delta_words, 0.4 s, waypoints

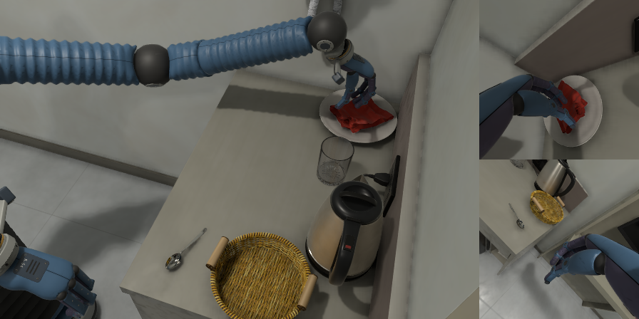R -302 711 288, -5 100 1, 98 5 -20, 20, tips 15 24 144, 23 59 142, 6 59 142, -11 60 137. L 279 760 822, -5 100 -1, -97 -5 -22, 33, tips 15 -17 144, 23 -65 142, 6 -65 142, -11 -65 137. Camera 1613, 0 77 64, 100 1 0

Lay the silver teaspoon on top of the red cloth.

R right 0 open 1t500500500i500500500m500500500r500500500 L left 77 up 11 near 28 cw 7 tipleft 1 close 12t500491500i499506499m500505499r500505500
